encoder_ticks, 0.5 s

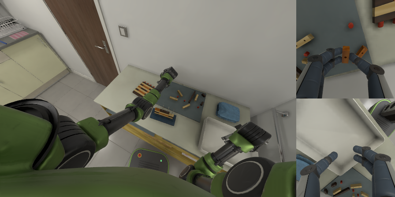R joints 39 -7 140 -12 -95 -167, 330 -447 156, 0 0 -100, -54 84 0, 35, tips 0 -27 146, 12 25 147, -12 25 147. L joints -24 44 52 -35 -74 -104, 738 -13 82, 12 -13 -98, 71 71 0, 11, tips 0 14 146, 12 -14 147, -12 -14 147. Torso joints 678. Base. Camera 103 13 800, 53 12 -84, 21 -98 0
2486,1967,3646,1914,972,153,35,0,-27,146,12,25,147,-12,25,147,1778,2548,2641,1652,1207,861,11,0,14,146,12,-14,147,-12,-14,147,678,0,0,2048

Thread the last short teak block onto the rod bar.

2485,1967,3645,1914,972,154,35,0,-27,146,12,26,147,-12,25,146,1715,2386,3091,1760,1039,565,0,0,9,144,12,-10,146,-12,-9,146,678,0,0,2048
